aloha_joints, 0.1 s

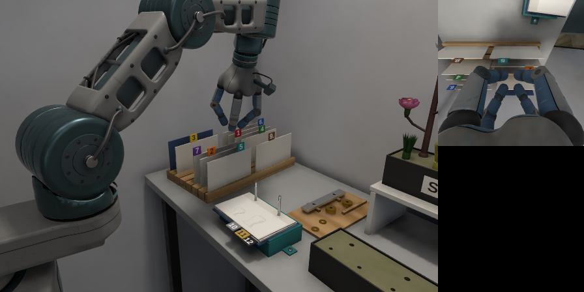R joints 10 -18 43 58 -52 71 -79, 673 162 202, -1 26 -97, -74 65 18, 24, tips 0 -21 158, 21 0 157, 0 22 158, -22 0 158. Torso joints 588. Base. Camera 128 -505 471, 56 75 -37, 80 -60 -2
[0.173, -0.313, 0.748, 1.008, -0.903, 1.234, -1.384, 0.15, 0.000, -0.021, 0.158, 0.021, 0.000, 0.157, 0.000, 0.022, 0.158, -0.022, 0.000, 0.158, 0.588, 0.000, 0.000, 0.000]

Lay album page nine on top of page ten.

[0.180, -0.323, 0.744, 1.014, -0.896, 1.232, -1.387, 0.15, 0.000, -0.021, 0.158, 0.022, 0.000, 0.158, 0.000, 0.021, 0.158, -0.022, 0.000, 0.158, 0.588, 0.055, 0.000, 0.000]
